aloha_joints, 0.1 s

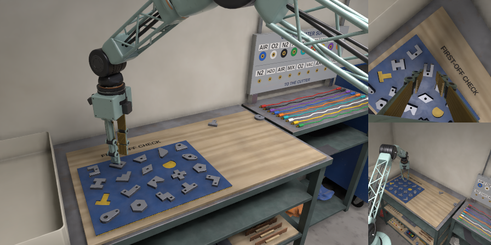R joints 62 57 68 0 55 -14, 487 -871 932, 0 0 -100, -75 -67 0, 45. Torso joints 154. Base. Camera 714 -21 1485, -45 -77 -45, -86 51 0
[1.087, 0.993, 1.179, -0.003, 0.965, -0.243, 0.26, 0.154, 0.000, 0.000, 0.000]

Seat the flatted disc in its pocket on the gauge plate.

[1.127, 0.963, 1.234, 0.003, 0.948, -0.252, 0.29, 0.154, 0.000, 0.000, 0.000]
